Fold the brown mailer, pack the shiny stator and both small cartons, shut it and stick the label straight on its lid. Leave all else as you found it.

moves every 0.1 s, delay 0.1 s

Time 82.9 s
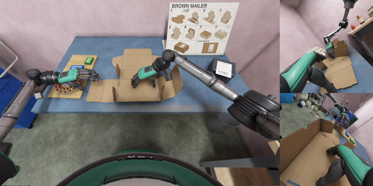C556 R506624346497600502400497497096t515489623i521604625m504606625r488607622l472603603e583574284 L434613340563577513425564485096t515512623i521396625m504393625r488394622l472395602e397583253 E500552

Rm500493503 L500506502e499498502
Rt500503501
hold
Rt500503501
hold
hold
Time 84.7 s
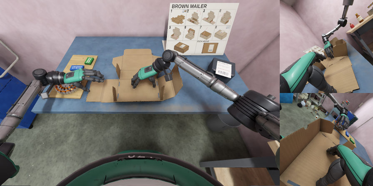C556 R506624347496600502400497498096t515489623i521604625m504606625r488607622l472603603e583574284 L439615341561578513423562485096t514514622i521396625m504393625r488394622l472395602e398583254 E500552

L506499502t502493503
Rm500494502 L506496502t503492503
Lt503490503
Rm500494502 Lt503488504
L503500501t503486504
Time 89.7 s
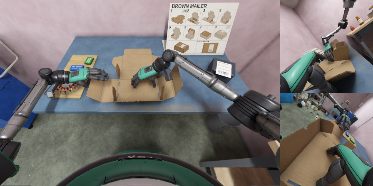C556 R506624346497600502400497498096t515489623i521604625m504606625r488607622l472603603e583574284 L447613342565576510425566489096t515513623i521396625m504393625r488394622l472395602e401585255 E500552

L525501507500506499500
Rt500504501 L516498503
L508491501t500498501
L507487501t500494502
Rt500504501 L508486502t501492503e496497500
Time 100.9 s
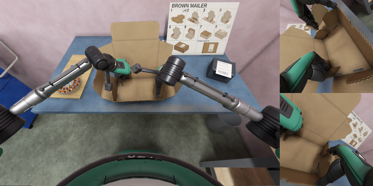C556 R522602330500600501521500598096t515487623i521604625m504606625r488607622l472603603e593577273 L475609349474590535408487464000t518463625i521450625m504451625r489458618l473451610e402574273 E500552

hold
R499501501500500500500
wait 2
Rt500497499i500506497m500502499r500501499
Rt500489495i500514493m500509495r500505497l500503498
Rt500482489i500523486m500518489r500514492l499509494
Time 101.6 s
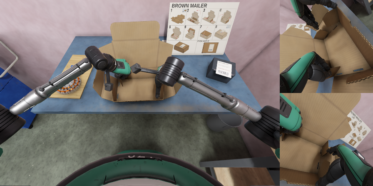C556 R522602330500600501522500598096t515486622i521605624m504607624r487607621l472603603e593577273 L475609349474590535408487464000t518463625i521450625m504451625r489458618l473451610e402574273 E500552

Rt502480485i500522484m500518487r500516489l498517486
Rt499486488i500515488r500517487l497519483
Rt499493493i500508491m500509492l498513487
Ri500503496m500505496r500508494
Rl500503496
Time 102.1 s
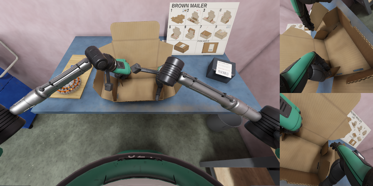C556 R522602330500600500522500598096t515464607i521629609m504627610r487627607l470622587e593577273 L475609349474590535408487464000t518463625i521450625m504451625r489458618l473451610e402574273 E500552

R499501502501500500500
R498505501505499499500r500500499 L496510501
R498511501509499498500 L496511500
R498520501511500497500 L496511499
R498523503509502498500 L496511499
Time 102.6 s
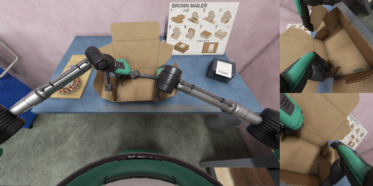C556 R522605330502599510521490597096t515464606i521630607m504630608r487631604l470624585e594578271 L475609349474590535408487464000t518464625i521450625m504451625r489458617l473451610e402574273 E500552

R496515508502503500500 L496511500
R494506511496504501500
R496503509494504501500 Li499507497r498493505
R497505504495503501500t501500500
R498505502496502501500
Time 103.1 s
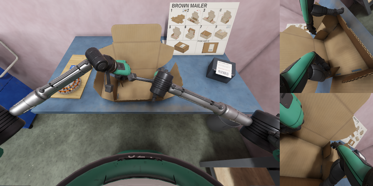C556 R520611333503599510526490596096t514463606i521630607m504630608r487631604l470624585e591581271 L475610348474590534408487464000t518463625i521449625m504451625r489460617l473451610e401574272 E500552

R498505502496502501500t503500500
Li500508496r498491506
R499503501t504500500
hold
Rt504500500
R498502502500502500500e498498503
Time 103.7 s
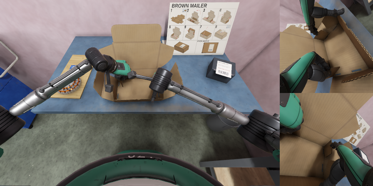C556 R520612333501600504528495596096t514463606i521630607m504630608r487631604l470624585e589581272 L475610348474590534408487464000t518463625i521449625m504451625r489460617l473451610e401574273 E500552

R495501504499507500500t504501500
R492500505498512500500
R491500505498512500500
R492500505499511500500
R493501505499511500500t502501501 Lr498490506
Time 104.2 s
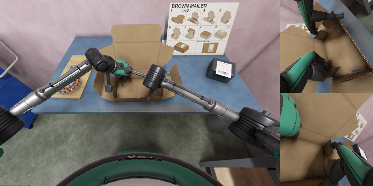C556 R518612334501600502539498592096t516463605i521630607m503631608r487631604l470624585e583583275 L475610348474590534408487464000t518463625i521449625m504451625r489460617l473451610e401574273 E500552

R494501505499509500500m502499500
R496501503500505500500i499501499m502499501
Rt501501501
R500501502
Rt501501502i498501499m502498501
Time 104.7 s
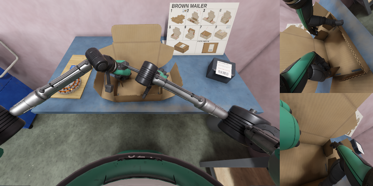C556 R515612335500600501551500586096t516464606i522629607m504631608r487631604l470624585e577584277 L475610348474590534408487464000t518463625i521449625m504451625r489460617l473451610e401574273 E500552

Lt499489496i500506498m500502499r498493505
Rt500501501i497502498 L495507502t500497499i500502500m500501500r500498501
L494506502t500501500i500499500m500499500r500499500l500499500
L493504502t500501500i500498500m500498500r500498500l500498500
L493500501t500501500i500497500m500498500r499497501l500497500
Ri496502498m502498501 L493496500t500501500i500497500m500497500r499495502l500497500
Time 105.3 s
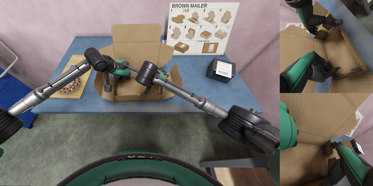C556 R515611335500600501551499586096t515463606i522629607m504631608r487631604l470624585e577584276 L474610348474591533408486464001t518465625i521448625m504449625r490461615l473450610e401573272 E500552

L495490499t499505499i500493500m500491500r499489503l499492500
Ri496502499m502497502 L496480496t498511499i500488500m500487500r498479504l499484500
L495474493498501498500t498514499i500483500m500483500r499478503l499481500
L490476493492506493500t498516500i500482501m501485500r500478503l500483500
Ri497499500 L485479495486511488500t499510500i500487500m500487500l500488500
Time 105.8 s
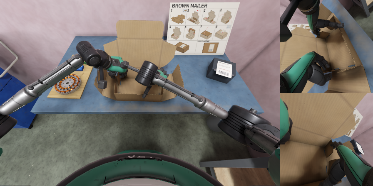C556 R515611335500600501551499586096t516463606i521632605m504631608r487631604l470624585e577584276 L471603346475591532407487464024t516475624i521436625m503436625r487441620l472435610e398571271 E500552

Rt499502501i497499500m501497501 L482480497483513485500t499505500i500493500m500492500r500488501l501491499
Ri497498501 L480481497483513484500
L477483496486511484500
L471486496489509485500r500498500
Ri498498501 L462491496493506485500
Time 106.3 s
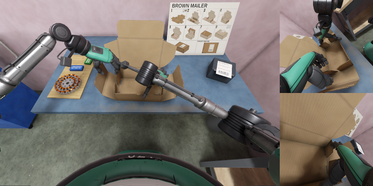C556 R515611335500600501551499586096t515464606i521631606m504630608r487631604l470624585e577584276 L464593342502599511401503486047t515484624i521423625m504423625r488423622l473421609e393566270 E500552

Ri498498501 L456496496497503485500
L454501496499501486500
Ri498499501 L457508496500501485500
Rt500501501 L468520497501500483500
L479532497501500481500
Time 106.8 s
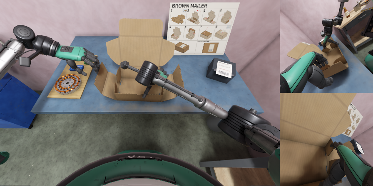C556 R515611335500600501551499586096t515464606i520629607m504630608r487631604l470624585e577584276 L441590339532595503406533493047t515485624i521423625m504422625r488422622l473420609e387565260 E500552

Ri499500500m502499501 L491542498501500480500e512522494
L499545498501500481500e518523500
L502529499500500488500e514516502
L501509499
Rt499500501m501499501
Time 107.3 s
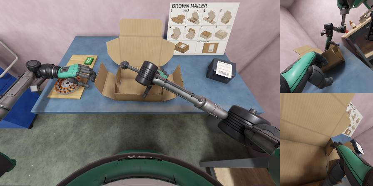C556 R515612335500600501551499586096t515464606i521629608m505630608r487631604l470624585e577584276 L437608338562579505422562494047t515485624i521423625m504422625r488422622l473420609e393575257 E500552

Ri499501500
hold
Rt500501500i499501499m500498501
Rt499501500 L500499500
L500498499
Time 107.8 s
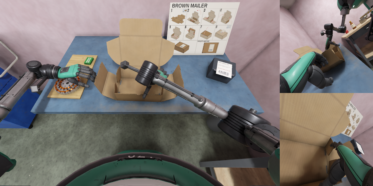C556 R515611335500600501551500586096t515463606i521630607m505631608r487631604l470624585e577584276 L437608338562579504422562494047t515485624i521423625m504422625r488422622l473420609e393575257 E500552

Rt500501501
Rt500501500i499499500
hold
hold
Rt500501501
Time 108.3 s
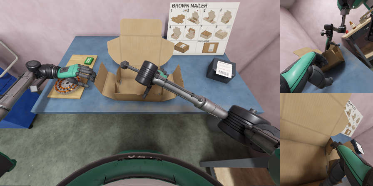C556 R515612335500600500551500586096t515463605i521630607m504630609r487631604l470624585e577584276 L437608338561579504421562494047t515485624i521423625m504422625r488422622l473420609e392575257 E500552

hold
L500499500
Rm501499500 L501485505500502506500
L502464511500504515500t500498500i500501500m500501500r500501500l500502500
L506455515500504520500t500494500i500505500m500505500r500505500l500505500
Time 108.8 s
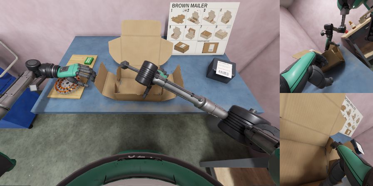C556 R515612335500600500551500586096t515463605i521630607m504630609r487631604l470624585e577584276 L437605339559581504419559495047t515485624i521423625m504422625r488422622l473420609e392574258 E500552

Ri499500501 L511457515499504521500
L522469514499504519500t500497500i500501500m501500500
Rt501501501 L535482513500503516500t501489498i500505499m500502499
L544492512501502515500t500499500i500501500m500500501
L548497512502501514500t501493499i500504500m500503500r500503500l500503500e519494526
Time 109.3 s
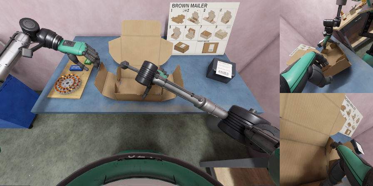C556 R515612335500600500551500586096t515463605i521630607m504630608r487631604l470624584e577584276 L445588346527596499404527501037t515478624i521427625m504426625r488427622l473425609e393564271 E500552

L546503512508501512500t500502501i500501501
Ri498500499 L540510513514502509500t500496500i500502500r500502500
Rt500501501 L530519512516502507500t499503500i500500501
Rm500499500 L521527512516502504500t500502500i500499500m500502500
L512523509511501502500i500499500
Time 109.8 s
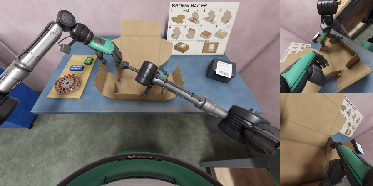C556 R515612335500600500551500586096t515463606i521629607m504630608r487631604l470624584e577584276 L466590353507599512400507505029t515474624i521430625m504428625r488430622l473428609e402564280 E500552

L505511503
Rm501500501
Ri499501500 Li500501500
Lr500501500l500501500
L499509503500501499500m500499500r500504500l500504500
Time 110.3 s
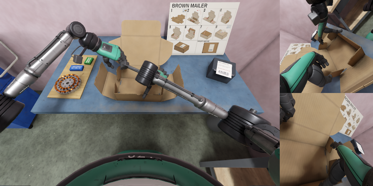C556 R515612335500600500551500586096t515463606i520630607m504631608r487631604l470624584e577584276 L470598356504597524400503507031t515476624i521430625m504430625r488430622l473428609e403567280 E500552

Rm501498501 L499521506500502498500t500495499i500503499m500501500r500506500l500505500
Ri500500499 L500525506t500498500i500504500m500503500r500503500l500503500
L501521505t500496500i500505500m500508500r500505500l500505500
Rm501498501 L501513503m500504501r500504500
Rt499501500 Lt500497500i500505500m500504500r500504500l500504500
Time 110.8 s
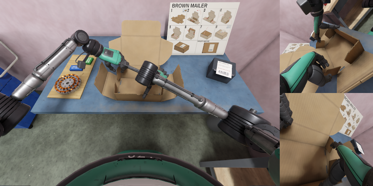C556 R515612335500600500551500586096t515463606i521630607m504631608r487631604l470624584e577584276 L470607359507597524400505508025t515473624i521434625m504433625r488435622l472433609e406570279 E500552

Ri499500500 L500500500t500497500i500504500m500504500
Ri499500501 Lt500497500i500504500m500505500r500502500l500502500
Rt500501501m501498500 Lt499497500i500505500m500505500r500505500l500504500
L500500500t499496500i500505500m500505500l500504500
Ri499499500 Li500505500m500505500r500505500l500504500
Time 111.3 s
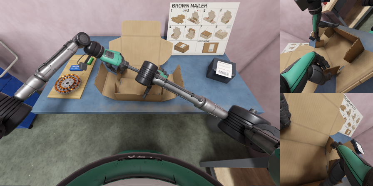C556 R515612335500600500551500586096t515463605i521630607m504631608r487631604l470624584e577584276 L470608359506597524400505508015t516470624i521439625m504440625r488439622l472437609e406570279 E500552

Lt500496500i500505500m500505500r500505500l500504500
Lt500496500i500505500m500505500r500505500l500504500
Li500505500m500505500r500504500l500504500
Lt500496501l500504500
Rm500500501 Lt500498499i500502499m500501499r500504500l500505500
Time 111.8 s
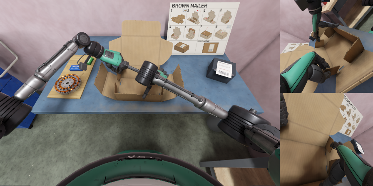C556 R515612335500600500551500586096t515463605i521629607m504630608r487631604l470624584e577584276 L470608359506597524400505508002t515464624i521448626m504448626r488447622l472444609e406570279 E500552

Lt501492497i499504498m500501498r500505500l500506500
Lt502487495i499506497m500503498r500503499
Ri499501500 Lt502485495r501504498
Rt501501501 Li500506498r501504498
Li500507498m500503499
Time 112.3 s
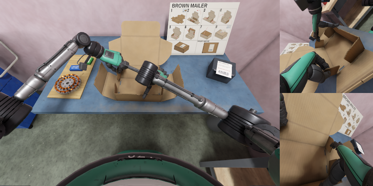C556 R515612335500600500551500586096t515463605i521629607m504630608r487631604l470624584e577584276 L470608359506597524400505508000t515463624i521450625m504449625r487449623l472451609e406570279 E500552

hold
Rm501499500 Li499507497
Ri499500499
hold
R500498500503501498500
